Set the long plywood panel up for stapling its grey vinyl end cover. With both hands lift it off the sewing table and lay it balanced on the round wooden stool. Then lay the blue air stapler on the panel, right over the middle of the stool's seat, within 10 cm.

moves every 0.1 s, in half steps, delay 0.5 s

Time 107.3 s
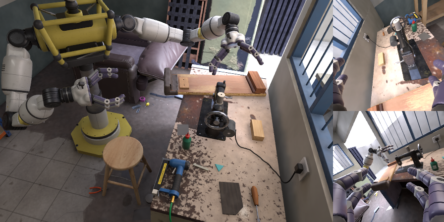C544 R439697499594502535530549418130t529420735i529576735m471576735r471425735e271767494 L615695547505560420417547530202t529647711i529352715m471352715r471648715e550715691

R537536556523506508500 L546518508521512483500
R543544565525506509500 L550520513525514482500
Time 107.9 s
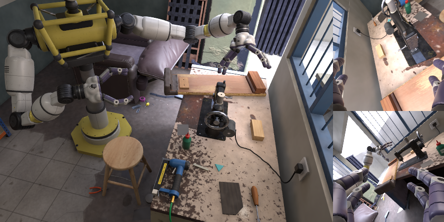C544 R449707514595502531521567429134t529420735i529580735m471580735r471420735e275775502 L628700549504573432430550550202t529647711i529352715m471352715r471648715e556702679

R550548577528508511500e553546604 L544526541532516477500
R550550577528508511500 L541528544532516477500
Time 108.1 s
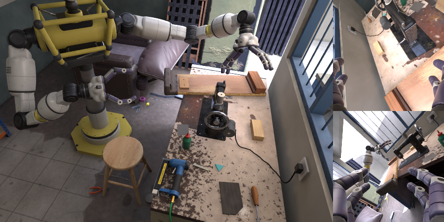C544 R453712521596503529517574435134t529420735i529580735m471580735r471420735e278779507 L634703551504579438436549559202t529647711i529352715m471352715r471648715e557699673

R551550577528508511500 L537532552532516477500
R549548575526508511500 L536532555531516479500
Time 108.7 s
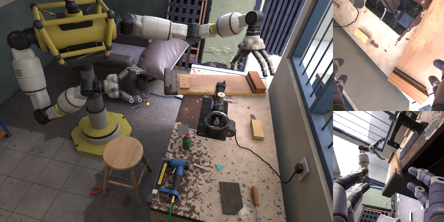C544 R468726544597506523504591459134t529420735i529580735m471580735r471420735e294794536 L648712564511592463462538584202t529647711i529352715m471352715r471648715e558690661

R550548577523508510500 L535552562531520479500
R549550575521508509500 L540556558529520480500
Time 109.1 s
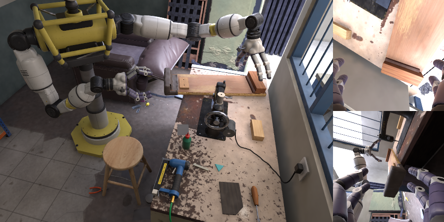C544 R478736559598509519496597476134t529420735i529580735m471580735r471420735e302799559 L655720577519596481479523595202t529647711i529352715m471352715r471648715e558689662

R519522531508502505500e515494554 L530526516509504494500
R508510514e508496525 L513512506
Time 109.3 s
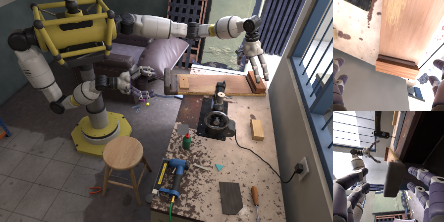C544 R483741567598511518492599485134t529420735i529580735m471580735r471420735e306800570 L658725584526596489488514598202t529647711i529352715m471352715r471648715e558690667

Re503498503
L497498497499498498500
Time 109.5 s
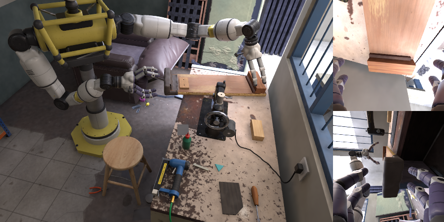C544 R488746574598512516489599492134t529420735i529580735m471580735r471420735e309800582 L663730590531595497496505600202t529647711i529352715m471352715r471648715e558691670

hold
hold
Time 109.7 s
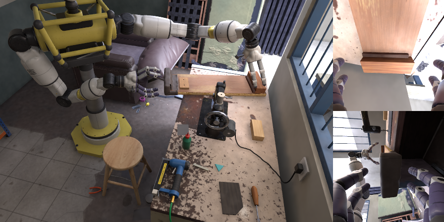C544 R491749579598513516487599497134t529420735i529580735m471580735r471420735e311799590 L667734593533594500499501600202t529647711i529352715m471352715r471648715e558692670

hold
hold
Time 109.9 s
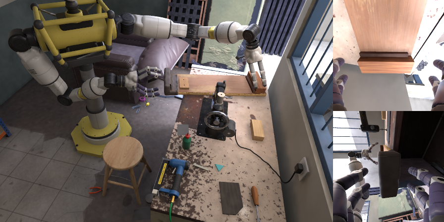C544 R492750580598514516487599498134t529420735i529580735m471580735r471420735e311799593 L668735594533594501499500600202t529647711i529352715m471352715r471648715e558692670

L501500497
hold
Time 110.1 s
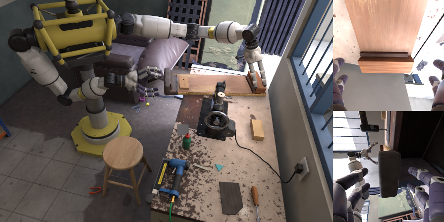C544 R492750580598514516486599498134t529420735i529580735m471580735r471420735e312799593 L668735594534594501499500600202t529647711i529352715m471352715r471648715e558692670

hold
hold
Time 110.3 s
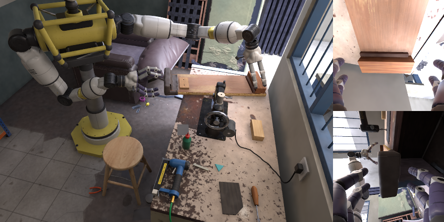C544 R491750580598514516486599498134t529420735i529580735m471580735r471420735e312799593 L668735593534594501499500600202t529647711i529352715m471352715r471648715e558692670

R524500495500502500500t500511500i500491500m500491500r500509500 L506522493t500495505i500506502m500506502r500494502
R548500492t500514500i500488500m500488500r500512500e533490468 L513544489
R567502495i500488500m500488500r500512500e541486445 L521564488t500495505i500506503m500506503r500494503
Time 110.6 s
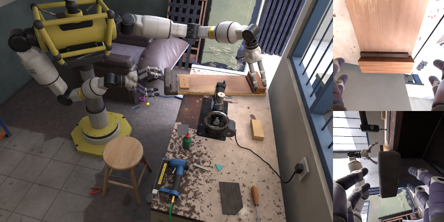C544 R492750580598514516486599498134t529420735i529580735m471580735r471420735e312799593 L668735593534594501499500600202t529647711i529352715m471352715r471648715e558692670

R567506502i500488500m500488500r500512500e544484459 L523564493499498498500t500495505i500505504m500505504r500495504
R559504509t500506500i500488500m500488500r500512500e541484484 L521554498t500495504i500505504m500505504r500495504
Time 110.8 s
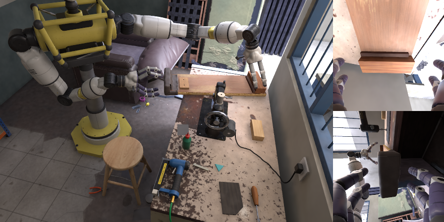C544 R492750580598514516486599498134t529420735i529580735m471580735r471420735e312799593 L668735593534594501499500600202t529647711i529352715m471352715r471648715e558692670

R550506508t500510500i500488500m500488500r500512500e532486483 L518548502t500495504i500506505m500506505r500494505
R529506504t500511500i500488500m500488500r500512500e517492483 L511532502t500495504i500506505m500506505r500494505
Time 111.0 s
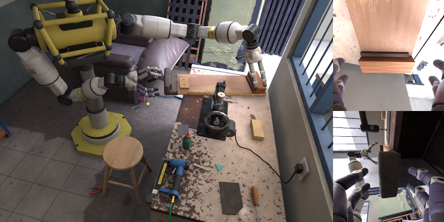C544 R493750580598514515486599498131t529422735i529579735m471579735r471421735e313798593 L668736593534594500499500600202t529646712i529354716m471354716r471646716e558693669

R509500501t500512500i500488500m500488500r500512500e505498490 Li500506504m500506504r500494504
Rt500512500i500488500m500488500r500512500 Lt500496503i500506504m500506504r500494504
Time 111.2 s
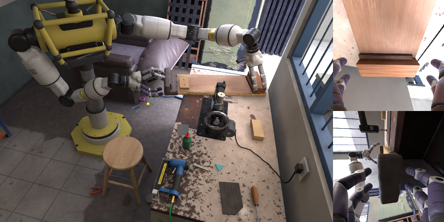C544 R500750579598514515486599498112t529433735i529570735m471570735r471431735e318797587 L670743591533594501499500600202t529642716i529359717m471359717r471641717e558694667

Rt500512500i500500499m500500499r500501500 L500498500t500496503i500506504m500506504r500494504
Rt500510498i500483497m500483497r500516497 Lt500496503
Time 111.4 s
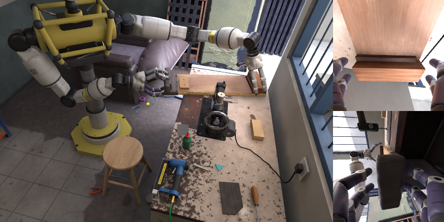C544 R506750580598514515486599498103t529434735i529563735m471563735r471437735e322795585 L672748591533594501498500600202t529639719i529362720m471362720r471638720e557696666

Rt500521494i500466492m500466492r500532492 L500500500t500496503i500505503m500505503r500495503
R501500502t500528491i500452487m500452487r500543487 Lt500496503i500505503m500505503r500500499
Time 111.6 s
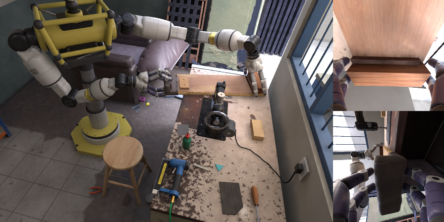C544 R510752580598514515486599498090t529442735i529558735m471558735r471444735e324794583 L674753591534594501498500600202t529636722i529365723m471365723r471635723e557697665

Lt500496503i500504503m500499500r500501500
Lt500496503i500504503m500499500
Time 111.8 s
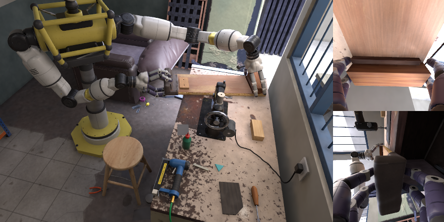C544 R510751580598514515486599498084t529448735i529557735m471557735r471446735e324794583 L674752591534594500498500600202t529634723i529368725m471368725r471631725e557697666

Lt500496503i500499500m500499499r500501500
Lt500495503
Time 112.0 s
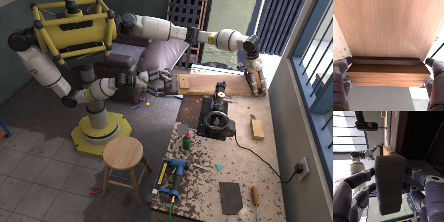C544 R510751580598514515486599498084t529450736i529559735m471559735r471447735e325794583 L674752591534594500498500600202t529631726i529372728m471372728r471629727e557697666

Lt500496501i500510504m500509504r500490504
Lt500486504i500529509m500526509r500474509
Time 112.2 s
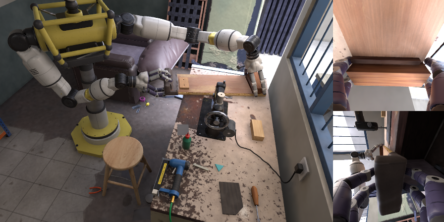C544 R510751580598514515486599498082t530450735i529558735m471558735r471448735e325794583 L674752591534594500498500600202t529629727i529374729m471373728r471628728e557697666

Lt500475507i500546512m500542512r500459512
Lt500471508i500549511m500543511r500456512
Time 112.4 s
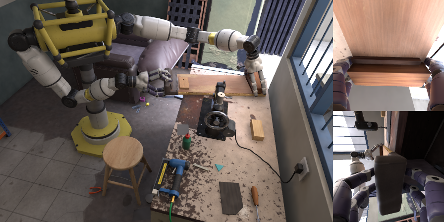C544 R510751581598515515486599498082t530451735i529558735m471558735r471448735e325794582 L674752591534594500498500600202t529626729i529375730m471372728r471630727e557697666

Lr500459512
R497496499 L498498501i500549511m500538510
R486478492 L486480501
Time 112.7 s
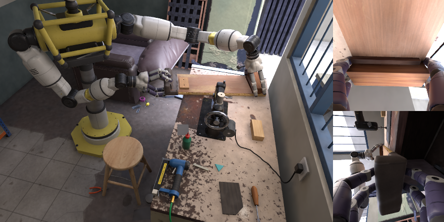C544 R510751581598515515486599498082t529451735i529558735m471557735r471448735e325794582 L674752591534594500498500600202t529624731i529374730m471373728r471629727e557697666

R470458484501498497500 L468460502501498502500i500548512
R446438465501494497500 L442438501500494500500
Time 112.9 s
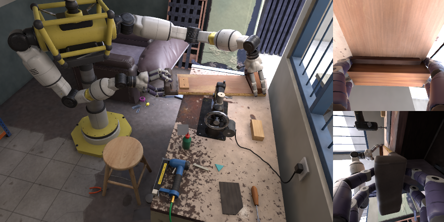C544 R510751580598515515486599498082t529451735i529558735m471557735r471448735e325794582 L674752591535594500498501600202t529624730i529378731m471379730r471624729e557697666

R428432447501492497500 L423426502502490499500e500478545
R418440433501490497500 L413436502501488502500
R417450430501488497500 L408448501501488504500
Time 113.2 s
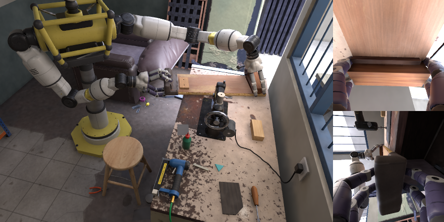C544 R510751581598515515486599498082t529451735i529558735m471557735r471448735e325794582 L674752591535594500498501600202t529623731i529378731m471380730r471623729e557697666

R414458424501488497500 L404458501501488504500
R412462423501488497500 L401460500501486504500
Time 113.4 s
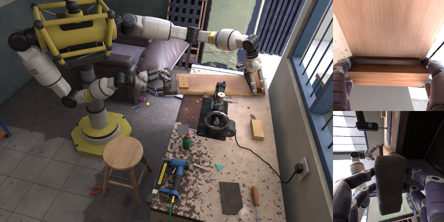C544 R508748579598515516485599498082t529451734i529558735m471558735r471448734e324794581 L671750591534594500497501600202t530623731i529378731m471380730r471622729e557697669

R413466425501488497500 L401464500501486504500
R414470422501488497500e437490415 L399468499501486504500
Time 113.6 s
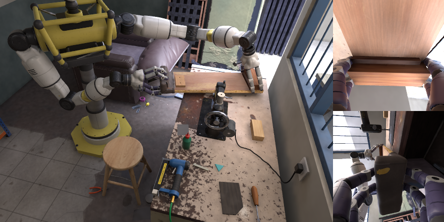C544 R501742574597515519485599497081t529451734i529558735m471558735r471448734e322795574 L664743591536593502494500600202t530623731i529378731m471380730r471622729e557695674

R414474424501488497500e436490424 L397472500501486504500
R414476422503488497500e434488429 L394474498501486504500
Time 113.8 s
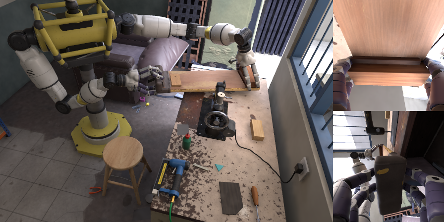C544 R492737567596515523485599496082t529451734i529558735m471558735r471448734e318795563 L654738591535593503490501599202t530623731i529378731m471380730r471622729e557694679

R410480419503488497500e433486432 L391476495501486504500t499471508i500550511r500462511
R412482418503488497500e433484438 L388478494501486504500
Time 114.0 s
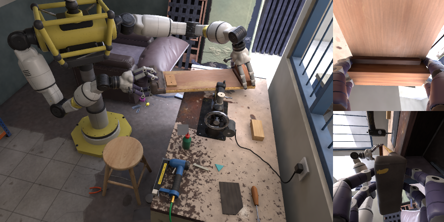C544 R483734560595515528485599496081t529451734i529558735m471558735r471448734e313795552 L644735591536593505485501599202t530623731i529378731m471380730r471622729e556693684

R413484420504488499500e436482446 L388482494502486506500
R414486424504488499500e439484455 L392484493502488506500e502496489
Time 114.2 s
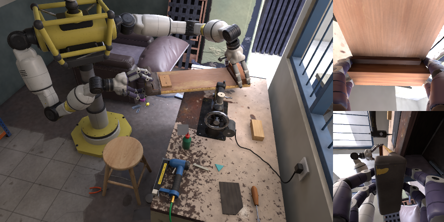C544 R472731550593515533486599495082t529451734i529558735m471558735r471448734e303793539 L631732591535593506479501598202t530623731i529378731m471380730r471622729e556691689

R424490433504490499500e448488467 L405488492501490504500e505482490
R434494442504492499500 L415490492501492504500e504470494
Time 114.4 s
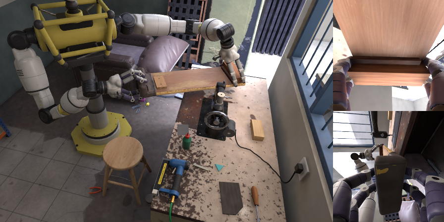C544 R466730545592515536486599494082t529451734i529558735m471558735r471448734e300792534 L623731591535593507476501597202t530623730i529378731m471380730r471622729e555690690

R441494448504492499500 L422490494502492506500e504470494
R444496451504492499500 L427492494502492506500e505468490
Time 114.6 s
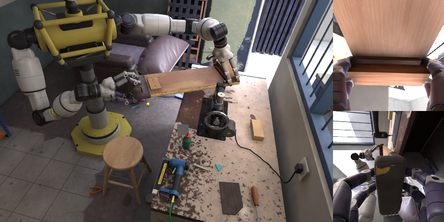C544 R457728536590515541487599493082t529451734i529558735m471558735r471448734e293790527 L611729590535593509471502596202t530623731i529378731m471380730r471622729e555690691

R442498452504494499500 L424494493501492504500e505466485
R441500452504494499500 L424496491501494504500e504470483
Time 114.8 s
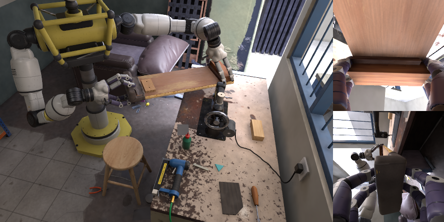C544 R448727529588515545487599492082t529451734i529558735m471558735r471448734e287788522 L600728590534593510467502594202t530623731i529378731m471380730r471622729e555690691

R437500447503494497500e477494496 L417496490501492504500e503470481
R433500444503492497500e463488487 L413498487501492504500e504470477
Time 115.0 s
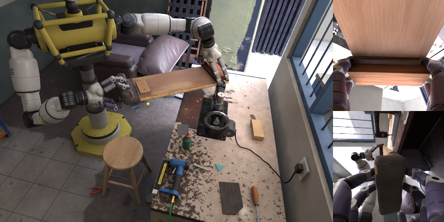C544 R441727523587515548487599492082t529451734i529558735m471558735r471448734e282786518 L591728589534593512464502593202t530623731i529378731m471380730r471622729e556687691

R425506441504492499500e453488480 L402502487501492504500e505472470
R419508435504492499500e450484481 L395504483501492504500m500537510e506472459
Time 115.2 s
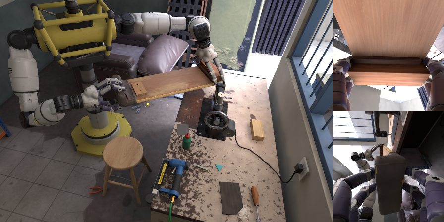C544 R435727518585515550487599492082t529451734i529558735m471558735r471448734e278785515 L583728588533594513461501592202t530623731i529378731m471380730r471622729e556684690

R415514437504492499500e453488490 L391508480501492504500e506476448
R412518434504492499500e451488491 L388516477501492504500e506482440
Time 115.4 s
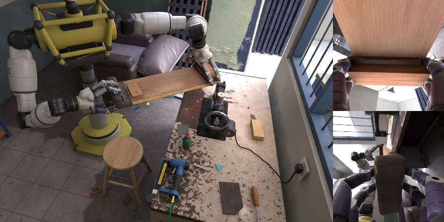C544 R429727513584515552487599492082t529451734i529558735m471558735r471448734e275784514 L575728587533593514459501591202t530623731i529378731m471380730r471622729e556681689

R410524434504492499500e452490493 L387520475501492504500e505488431
R412528440504494500500e453490495 L391526474502494506500e504480428
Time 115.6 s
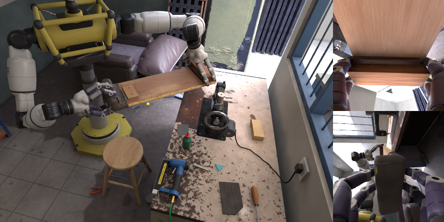C544 R423727508582515555488599491082t529451734i529558735m471558735r471448735e272783512 L567729586532594514456501590202t530623731i529378731m471380730r471622729e557678688

R413534442504496500500e452492499 L396532470502494506500e501464425
R410542441504496499500e452494504 L396538465e497458415
